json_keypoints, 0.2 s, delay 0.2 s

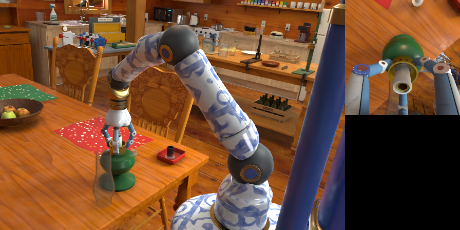R 531 -91 145, 0 1 -100, -100 4 0, 52, tips 0 -34 146, 32 15 146, -28 18 146. Base. Camera -32 684 654, 39 -84 -37, -89 -45 8
{"arm": {"points": [531.1, -91.8, 265.1, 567.3, -92.1, 145.1, 494.9, -89.5, 145.2], "thumb": [0.0, -34.1, 145.7], "index": [32.0, 15.3, 145.8], "middle": [-27.7, 18.0, 145.7]}, "base": [0.0, 0.0, 0.000]}

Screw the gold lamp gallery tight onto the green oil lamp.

{"arm": {"points": [530.3, -92.4, 261.9, 557.5, -99.4, 141.7, 502.1, -83.8, 142.0], "thumb": [0.0, -19.8, 141.3], "index": [9.4, 10.0, 138.7], "middle": [-13.3, 3.2, 139.4]}, "base": [0.1, -0.2, 0.000]}
